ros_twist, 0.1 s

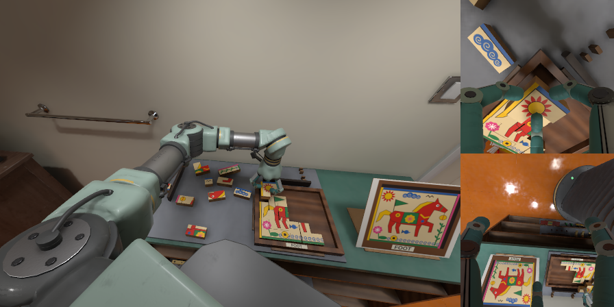R 266 -384 1098, 0 0 -100, 0 100 0, 142, tips 0 -82 147, 71 41 147, -71 41 147. L 537 138 842, 0 0 -100, 99 17 0, 40, tips 0 27 133, 24 -15 133, -25 -15 134. Base. Camera 96 42 1419, 63 39 -68, 52 -85 0

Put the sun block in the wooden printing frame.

right_twist: {linear: {x: 0.000, y: 0.000, z: 0.000}, angular: {x: 0.00, y: 0.00, z: 0.00}}
right_gripper: {position: 0.142}
right_thumb: {thumb_x: 0.000, thumb_y: 0.000, thumb_z: 0.000}
right_index: {index_x: 0.000, index_y: 0.000, index_z: 0.000}
right_middle: {middle_x: 0.000, middle_y: 0.000, middle_z: 0.000}
left_twist: {linear: {x: 0.002, y: 0.001, z: -0.053}, angular: {x: 0.00, y: 0.00, z: 0.00}}
left_gripper: {position: 0.025}
left_thumb: {thumb_x: 0.000, thumb_y: 0.000, thumb_z: 0.000}
left_index: {index_x: 0.000, index_y: 0.000, index_z: 0.000}
left_middle: {middle_x: 0.000, middle_y: 0.000, middle_z: 0.000}
cmd_vel: {linear: {x: 0.000, y: 0.000}, angular: {z: 0.00}}
